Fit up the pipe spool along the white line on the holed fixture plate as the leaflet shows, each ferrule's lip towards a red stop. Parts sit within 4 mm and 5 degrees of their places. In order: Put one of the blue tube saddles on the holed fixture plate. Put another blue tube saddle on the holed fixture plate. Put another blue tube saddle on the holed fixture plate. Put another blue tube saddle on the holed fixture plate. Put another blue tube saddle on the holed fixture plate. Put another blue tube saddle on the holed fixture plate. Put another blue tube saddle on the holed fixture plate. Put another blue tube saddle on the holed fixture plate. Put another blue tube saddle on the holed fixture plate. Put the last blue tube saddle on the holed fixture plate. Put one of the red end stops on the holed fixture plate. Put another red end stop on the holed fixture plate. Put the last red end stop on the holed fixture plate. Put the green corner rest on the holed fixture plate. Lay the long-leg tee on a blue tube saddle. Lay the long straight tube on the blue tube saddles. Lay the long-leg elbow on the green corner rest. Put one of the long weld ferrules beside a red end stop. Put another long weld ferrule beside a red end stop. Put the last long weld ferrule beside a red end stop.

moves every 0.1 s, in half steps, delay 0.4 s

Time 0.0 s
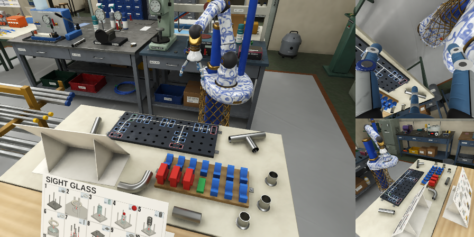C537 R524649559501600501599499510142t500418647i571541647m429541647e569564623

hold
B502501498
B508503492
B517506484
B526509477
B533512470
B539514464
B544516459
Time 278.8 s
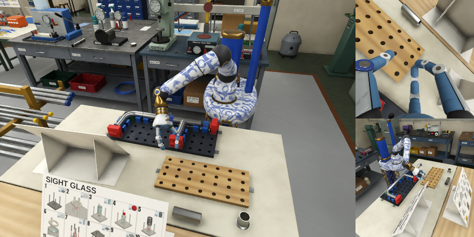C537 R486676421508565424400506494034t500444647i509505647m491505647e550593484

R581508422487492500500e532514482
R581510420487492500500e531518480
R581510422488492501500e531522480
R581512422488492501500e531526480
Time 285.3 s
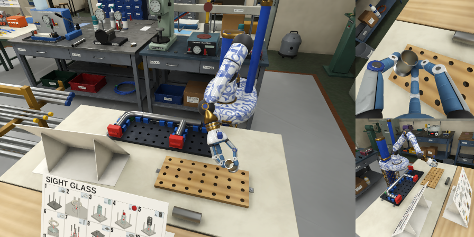C537 R546675403530567432422558523024t500457651i507505646m492505646e570580492

R491494570527522478500
R491494570528524481500
R491496570528524481500
R491496570528524481500
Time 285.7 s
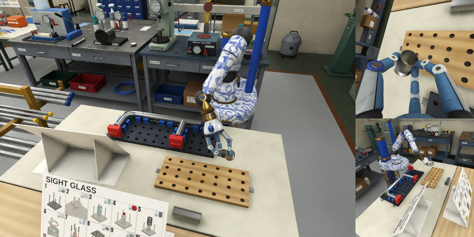C537 R545674418532574440437564545024t500457651i507505646m492505646e570575499

R491496570528524481500
R491498570528524481500
R490498571529524483500
R490498571528524485500e506490519
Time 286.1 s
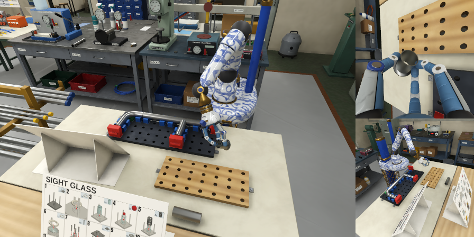C537 R543673433533580449456561566024t500457651i507505646m492505646e570571505

R491498574528524485500e506492519
R491500574530526486500
R490500576530526486500
R489502578530526486500
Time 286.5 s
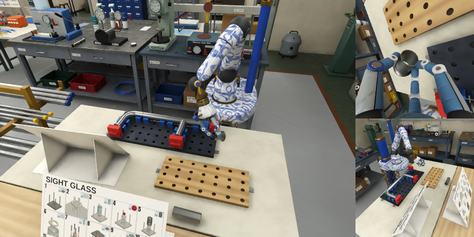C537 R542672448535584459476550583024t500457651i507505646m492505646e570568511

R488502579531526489500
R488504584530526491500
R489506587530528491500
R489510591530528491500
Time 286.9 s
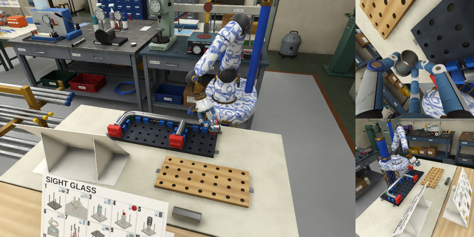C537 R540673464538588470498533594024t500457651i507505646m492505646e570566515

R489516591529526492500
R492528572523520494500
R494536546517512498500
R495528522510506498500
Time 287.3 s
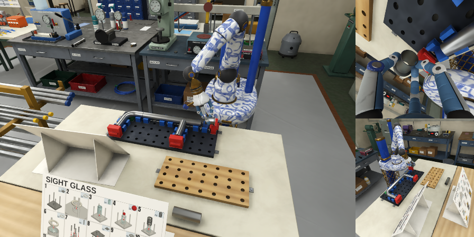C537 R538674482539590481519513597024t500457651i507505646m493505646e569564520

hold
hold
hold
R503502499
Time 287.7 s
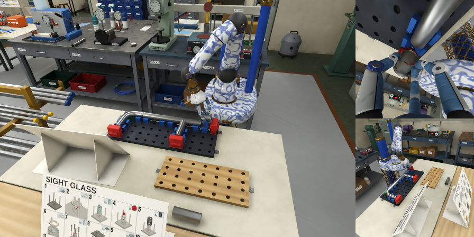C537 R537680493540591488529500596024t500457651i507505646m493505646e568566515

R504504500
R503508499
R500510500
R495508502
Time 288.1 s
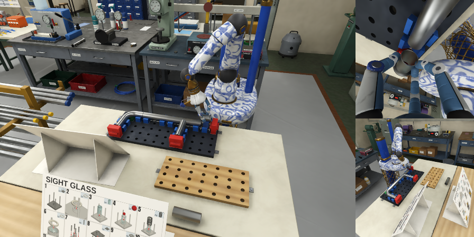C537 R537681494540591488529500596024t500457651i507505646m493505646e568566514

R492504503
R495504502
R499508502
R501514503
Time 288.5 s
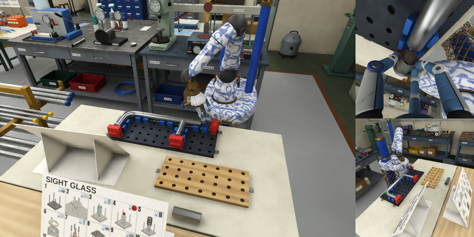C537 R537683494540591488529500596024t500457651i507505646m493505646e567567512

R503520504
R503522504
R501522503
R501518503
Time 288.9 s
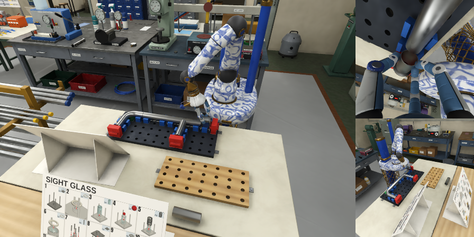C537 R536685494540591488529500596024t500457651i507505646m492505646e566568510

R502514501
hold
Ri500499501m501499500
Ri500499502m501498501
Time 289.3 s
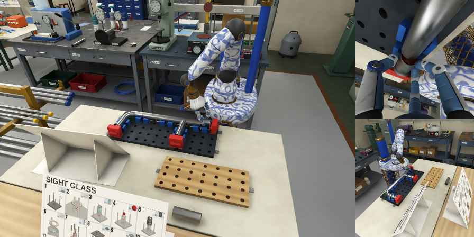C537 R537689495541591488529500596024t500457651i507505646m492505646e564571506

Ri500497502m502497501
Ri501491501m503492499
Ri502486499m505487496
R502498501i502484497m506484493
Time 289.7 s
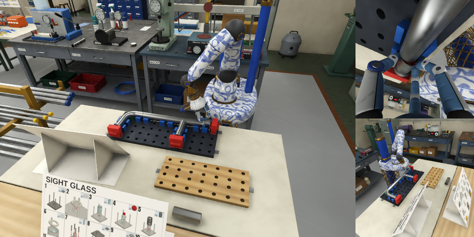C537 R537690495540591488529500596025t500460651i506508647m492508648e564571506

R502480501
R501460498e518482530
R495450493500498500500
R493454487500494500500
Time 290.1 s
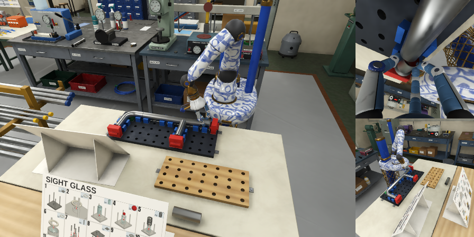C537 R537689495540591488529500596025t500460651i506508649m492507649e564571506

R494474490
R497490496
Ri498497496m499497498
Ri499497496m498495497
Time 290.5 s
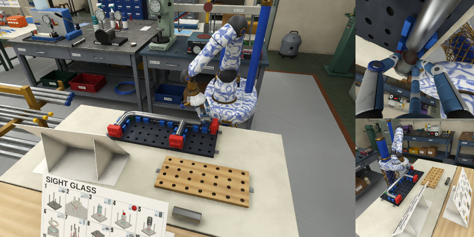C537 R536681493540591489527500596024t500458651i509506649m494506648e568567513

Ri498495496m497493497
Ri496488494m497487496
R501500498i494483494m499484497
R501502498i494480493m502483497
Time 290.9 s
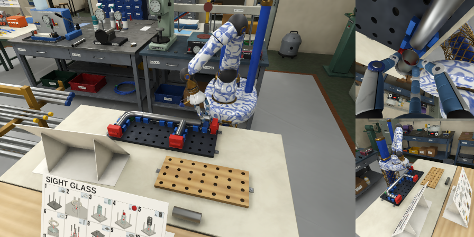C537 R535679493540591489527500596026t500461651i509509648m493509647e568567514

hold
hold
hold
R499498502501500498500
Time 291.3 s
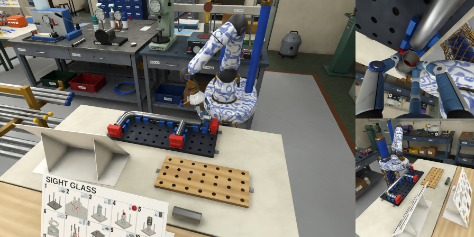C537 R536680493541591489527500596025t500459651i507507646m491506647e568567513

R501498503497500492500
R503500504497502485500
R503500504496502482500
R503500504495502484500
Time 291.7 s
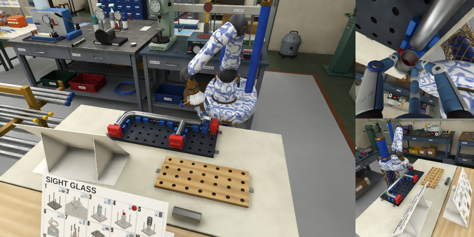C537 R536680493541591489527499596024t500457651i507505647m492505647e568567513

R501504503497502489500
R498510504
R499512502
R497512501
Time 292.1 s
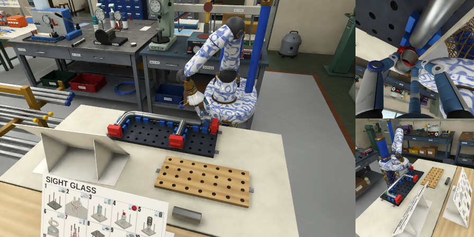C537 R537680493551585486528499596024t500457651i507505647m492505647e563569509

R495508502
R492506503
R495506502
R499508502
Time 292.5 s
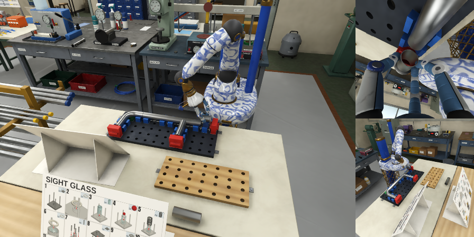C537 R536682494552584485528499596024t500457651i507505647m492505647e561571506

R501512503
R503518504
R503522504
R503522504
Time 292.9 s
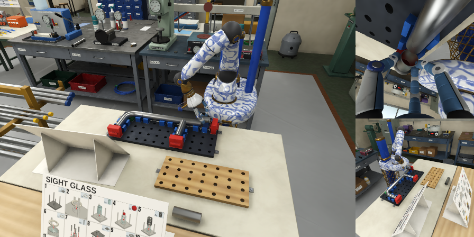C537 R535684494552584485528499596024t500457651i507505647m492504647e559573504

R502518501
R502514501
R500508500
Ri500499500m501499499
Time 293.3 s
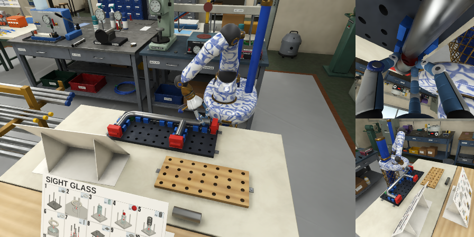C537 R536688495552584485528499596024t500457651i507505647m492504647e558575501

Ri499498500m502499499
Rm502498498
Ri499492499m503494497
R503498504i500487498m505490496
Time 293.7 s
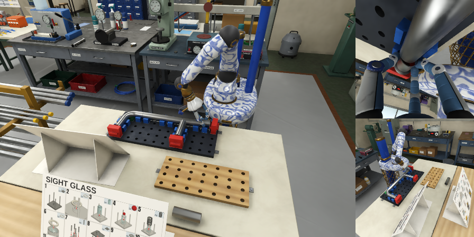C537 R536690495552584484528500596024t500457651i508506647m492505647e557576500

R503480504i500484496m506488495
R502462501
R494452495499500497500
R490456488498498495500i497495496m499495499
